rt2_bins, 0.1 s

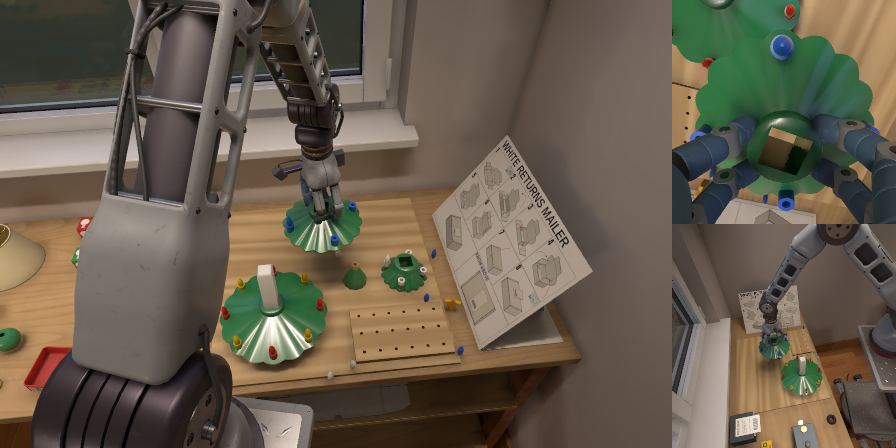R 733 -72 249, 1 -1 -100, 87 49 1, 38, tips 19 -27 146, 18 28 146, -18 27 146, -18 -26 146. Base. Camera 68 -199 908, 68 10 -73, 12 -99 -2

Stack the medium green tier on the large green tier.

0 114 137 136 128 129 129 207 128 128 128 128 128 128 128 128 128 128 128 128 128 128 128
